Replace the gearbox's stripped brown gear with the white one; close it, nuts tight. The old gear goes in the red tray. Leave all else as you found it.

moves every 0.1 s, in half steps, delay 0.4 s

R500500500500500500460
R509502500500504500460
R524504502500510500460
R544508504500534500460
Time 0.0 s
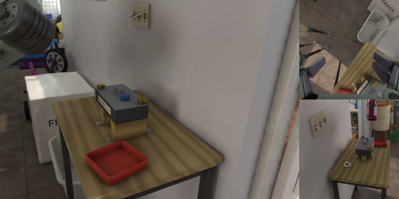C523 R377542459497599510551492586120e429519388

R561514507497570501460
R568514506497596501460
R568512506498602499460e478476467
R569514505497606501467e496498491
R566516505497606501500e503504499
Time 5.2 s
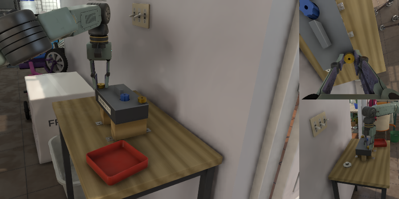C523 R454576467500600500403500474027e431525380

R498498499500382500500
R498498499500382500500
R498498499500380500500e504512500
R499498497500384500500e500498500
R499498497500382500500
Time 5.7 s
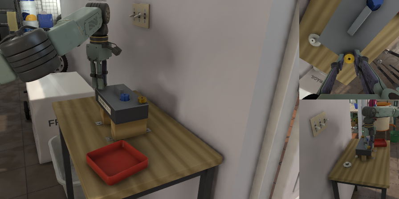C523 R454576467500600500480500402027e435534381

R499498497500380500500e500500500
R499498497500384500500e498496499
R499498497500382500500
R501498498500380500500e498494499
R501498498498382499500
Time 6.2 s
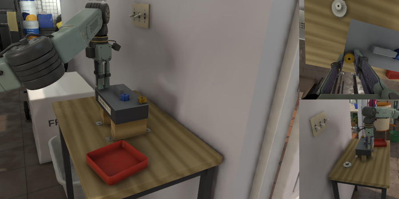C523 R454576467500600500579500439027e436536381

R501498498498382499500e498494499
R501498498500382500500e497492498
R501498498500384500500
R501498498500380500500e498494499
R501498498500380500500
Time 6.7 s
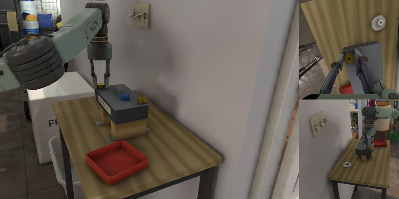C523 R454576467500600500593500536027e436537381

R503498499501384498500e500498500
R503498499501382498500e497492498
R503498499501384498500
R503498499501384498500e503510502
R502498501501380498500e498494499
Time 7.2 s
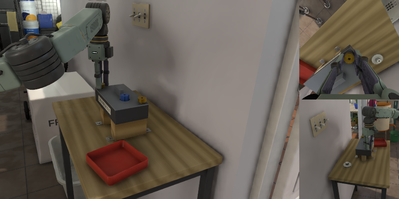C523 R454576467499600500497500600027e436536381

R502498501501398498510
R500500500500482500508
R500500500500570500500
R500500500500610500500
R500500500500618500500e485462494
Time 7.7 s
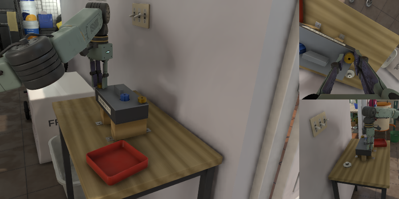C523 R454575467500600500411500546030e436537381

R500500500500618500500
R500500500500620500500
R500502500500620500500e495488497
R500500500500620500500e498496499
R500500500500618500500e499500497
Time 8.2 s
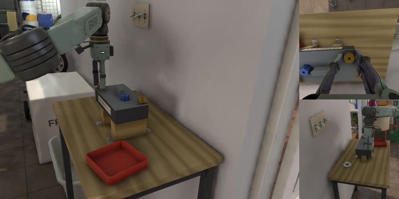C523 R454575467500600500470500595035e434532380

R500500500500618500500e499500497
R500502500500620500500e499502497
R500500500500618500500e501504498
R500500500500618500500
R500500500500616500500e500498500
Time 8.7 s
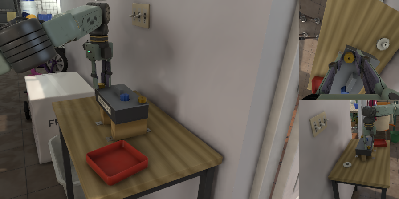C523 R454576467500600500581500559035e432527380

R500500500500618500500e501502498
R500502500500618500500e503508499
R500500500500620500500
R499500502500616500500e500500500
R500500500500618500500e500500500
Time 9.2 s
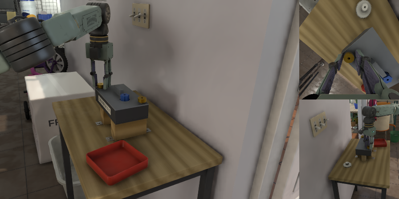C523 R454576467500600500589500454035e432527380

R500502500500618500500e503508499
R500500500500616500500e500500500
R500500500500618500500e502504501
R500500500500620500500e500498500
R500502500500618500500e496490500
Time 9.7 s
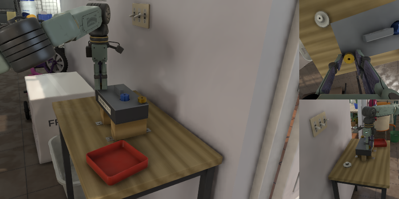C523 R454576466500600500496500400035e432527380

R500500500500616500500e499496502
R500500500500602500487
R500500500500522500500
R498500499500432500500
R500500500500390500500e517538503
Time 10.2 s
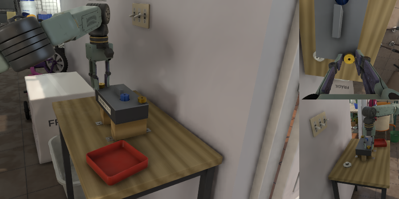C523 R454576467500600500414500449035e432526380

R498500499500380500500
R498500499500382500494
R498500499500382500500
R498500499500380500500
R498500499498380499500e502504501
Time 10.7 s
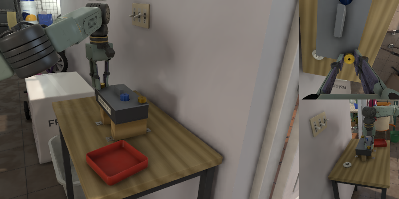C523 R454576467500600500440501420027e434532380

R498500499498384499500
R499500497498384499500e499498502
R499500497497382501500e497494501
R499500497497382501500
R499500497498382499500e498494499
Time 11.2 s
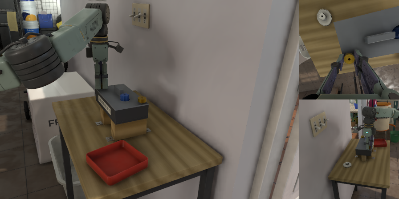C523 R454576467500600501546500411027e436537381

R499500497498380499500
R501500498498382499500e499500497
R501500498500380500500e497492498
R501500498500384500500
R501500498500384500500e500500500
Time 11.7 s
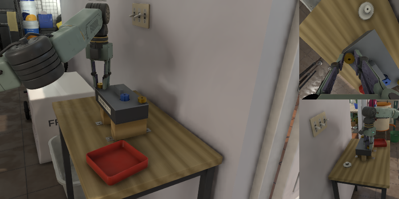C523 R454576467500600500600500501027e436537381

R501500498500380500500e498494499
R501500498500382500500
R503500499501382498500e498494499
R503500499501382498500
R503500499501384498500e500500500
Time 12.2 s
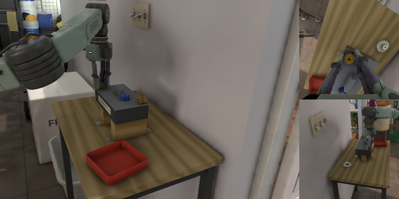C523 R454576467499600500541500591027e435536381

R502500501500380500500e498494499
R502500501500382500500
R500500500500390500500
R500500500501432498500
R500500500500476500500
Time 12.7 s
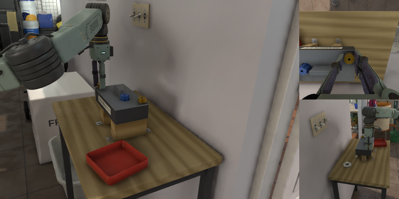C523 R454576466500600500436500577027e435536381

R500500500500496500500
hold
R500500500500508500510
R500500500500550500508
R500500500500594500500
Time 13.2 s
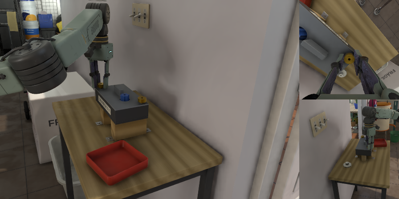C523 R454576466500600500406500534027e437539381

R500500500500616500500
R500498500500618500500e487464495
R500500500500620500500
R500500500500618500500
R500500500500618500500
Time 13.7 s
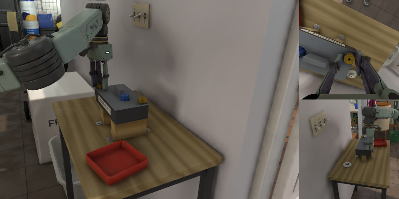C523 R454576467500600500440500580035e435535381

R500500500500620500500e495490497
R500498500501616498500
R500500500500618500500e501504498
R500500500500620500500
R500502500502620501500e501502498
